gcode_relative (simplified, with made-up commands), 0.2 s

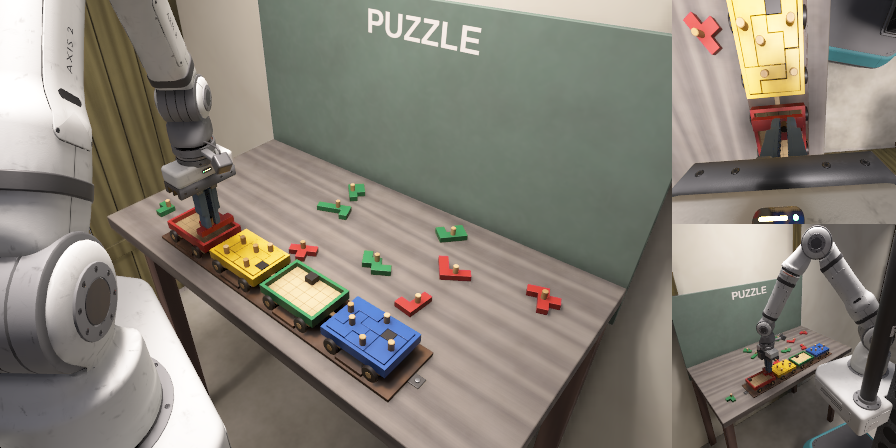R 316 353 78, 0 -1 -100, -97 -24 0, 8. Base. Camera 115 -399 589, 43 69 -58, 84 -55 -3

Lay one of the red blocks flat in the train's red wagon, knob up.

G91 G1 X0.0 Y-0.1 Z-5.1 A0.0 B0.0 C0.0 S0.0
